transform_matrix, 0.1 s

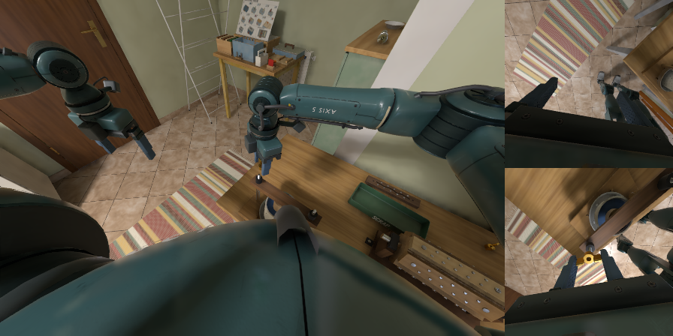R 416 47 245, -1 0 -100, -85 -53 0, 43. L 349 394 302, 0 0 -100, 0 -100 0, 110. Base. Camera 103 14 627, 61 12 -79, 19 -98 0
right matrix: 0.532 -0.847 -0.006 0.416 -0.847 -0.532 0.001 0.047 -0.004 0.005 -1.000 0.245; gripper: 0.043
left matrix: 1.000 0.001 0.000 0.349 0.001 -1.000 0.000 0.394 0.000 0.000 -1.000 0.302; gripper: 0.110
base: 0.000 0.000 0.000

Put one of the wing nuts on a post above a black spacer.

right matrix: 0.532 -0.847 -0.006 0.411 -0.847 -0.532 0.001 0.051 -0.004 0.005 -1.000 0.237; gripper: 0.037
